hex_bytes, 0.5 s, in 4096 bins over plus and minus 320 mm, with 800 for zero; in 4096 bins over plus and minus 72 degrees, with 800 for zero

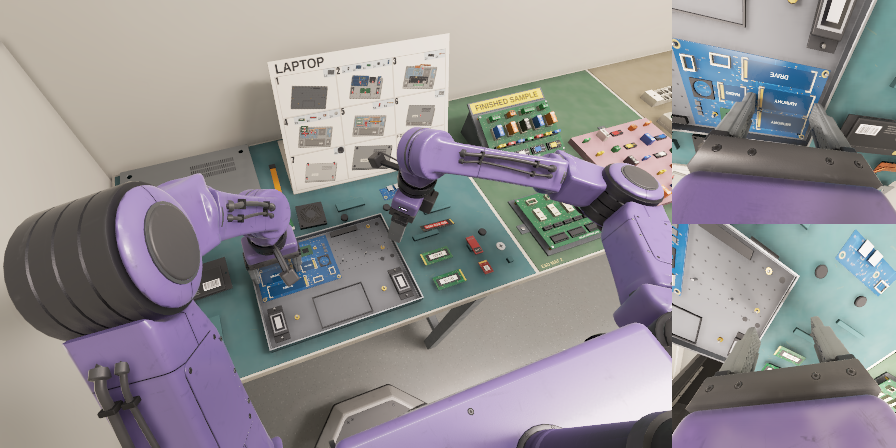R 157 639 419, 0 100 0, 47 0 88, 72. L -109 688 326, 0 100 0, -94 0 -34, 76. Base. Camera 712, 2 84 54, 100 -2 0

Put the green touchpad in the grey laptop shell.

8008008008008008003BE7F37FA74180080082B2FA800800800
